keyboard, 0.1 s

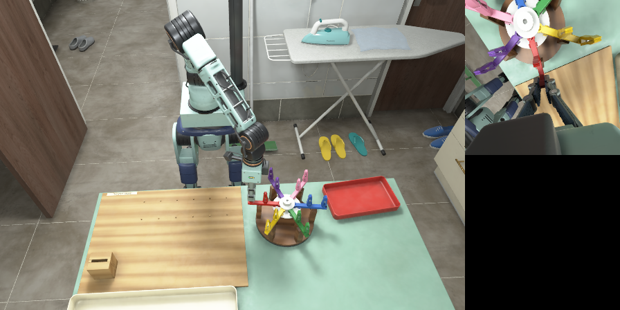R 46 973 702, 0 100 0, -11 0 -99, 11. Base. Camera 1131, -2 74 67, 100 2 0

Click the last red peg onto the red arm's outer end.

> r7 x11
